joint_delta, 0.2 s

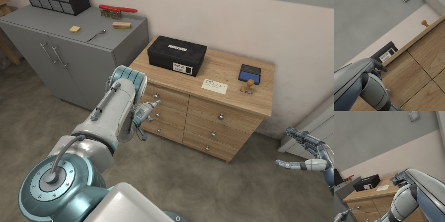R joints 132 69 20 120 68 -27 -86, 499 -114 350, 1 91 -40, 97 9 21, 93, tips 15 -10 122, 21 103 119, 4 105 123, -13 105 119, -28 101 98. L joints 87 24 -14 89 -58 109 -21, 521 416 94, 71 2 -70, -70 -2 -71, 64, tips 15 10 122, 16 -103 118, 7 -36 87, -9 -32 78, -18 -32 70. Torso joints 698. Camera 110 43 816, 49 35 -80, 59 -81 0

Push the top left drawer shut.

done
